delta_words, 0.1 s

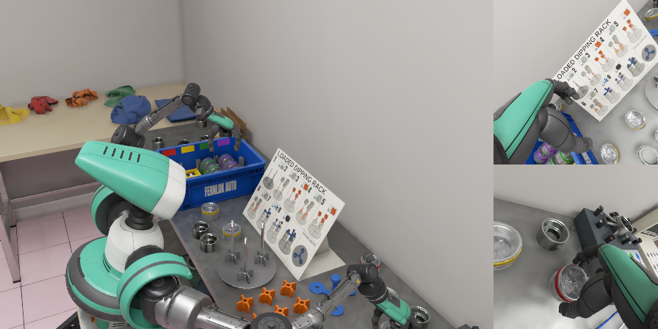R 417 1016 894, 0 100 -1, 97 -1 -23, 72, tips 15 3 124, 23 90 126, 7 90 126, -10 40 66, -21 39 60. L -70 725 1424, 0 100 0, -98 0 -19, 70, tips 15 -4 125, 24 -90 125, 6 -89 125, -10 -40 66, -21 -39 59. Base. Camera 1059, 1 49 87, 100 -1 0

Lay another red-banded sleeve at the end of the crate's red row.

R down 1 close 9t500506500i500496500m500494500r500500500l499500500 L right 0 open 1t500500500i500500500m500500500r500500500l499500500 B500500500
